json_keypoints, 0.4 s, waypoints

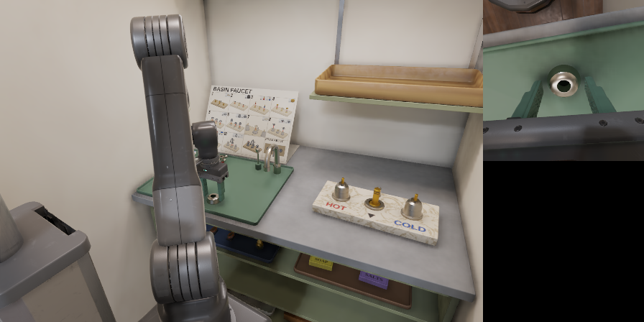R 421 257 31, 0 0 -100, -8 100 0, 58. Camera -201 -345 609, 70 53 -47, 58 -81 -6
{"arm": {"points": [421.4, 258.1, 150.5, 424.3, 218.7, 30.7, 417.8, 296.3, 30.3]}}

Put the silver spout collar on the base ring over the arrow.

{"arm": {"points": [420.8, 257.8, 139.5, 423.9, 218.7, 19.6, 417.4, 296.3, 19.4]}}
